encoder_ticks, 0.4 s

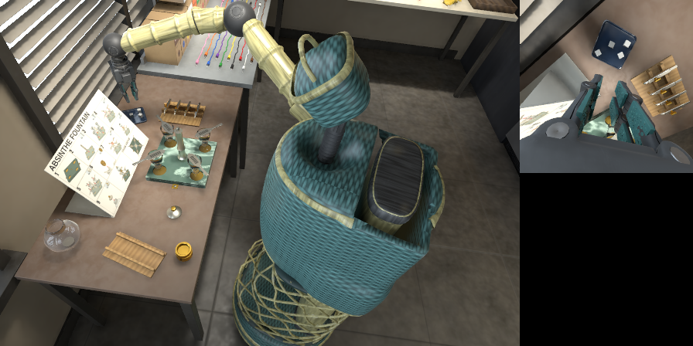R joints 117 27 46 70 125 72 62, 929 -243 950, 0 1 -100, -57 -82 -1, 25. Torso joints 571. Base. Camera 34 593 1869, 19 -59 -78, -92 -39 7
3377,2354,2569,2843,3470,2866,2758,25,571,0,0,2048

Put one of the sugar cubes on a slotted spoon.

3320,2354,2569,2819,3444,2827,2686,25,571,0,0,2048
